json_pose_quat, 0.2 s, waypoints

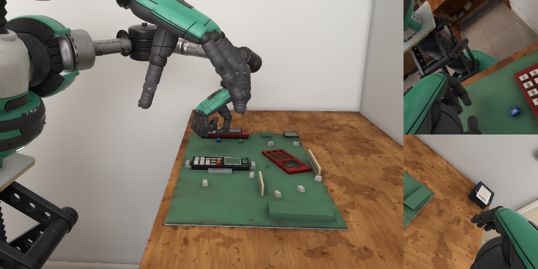R 496 -249 256, 0 0 -100, 100 0 0, 96, tips 15 -12 123, 21 106 124, 4 106 125, -13 107 122, -28 104 102. L 503 256 39, 10 0 -100, 98 18 9, 8, tips 17 -31 106, 18 -63 108, 6 -44 74, -10 -40 66, -22 -39 59. Base. Camera 540 -726 365, -6 95 -31, 100 7 0
{"right": {"position": [0.496, -0.249, 0.256], "rotation": [0.000, -0.707, -0.707, 0.000], "gripper": 0.096, "thumb": [0.015, -0.012, 0.123], "index": [0.021, 0.106, 0.124], "middle": [0.004, 0.106, 0.125], "ring": [-0.013, 0.107, 0.122], "little": [-0.028, 0.104, 0.102]}, "left": {"position": [0.503, 0.256, 0.039], "rotation": [0.035, 0.641, 0.766, 0.032], "gripper": 0.008, "thumb": [0.017, -0.031, 0.106], "index": [0.018, -0.063, 0.108], "middle": [0.006, -0.044, 0.074], "ring": [-0.010, -0.040, 0.066], "little": [-0.022, -0.039, 0.059]}, "base": [0.000, 0.000, 0.000]}

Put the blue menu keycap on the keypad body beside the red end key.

{"left": {"position": [0.510, 0.297, 0.029], "rotation": [0.028, 0.639, 0.768, 0.031], "thumb": [0.017, -0.030, 0.106], "index": [0.018, -0.063, 0.107], "little": [-0.021, -0.039, 0.059]}, "base": [0.000, 0.001, 0.001]}
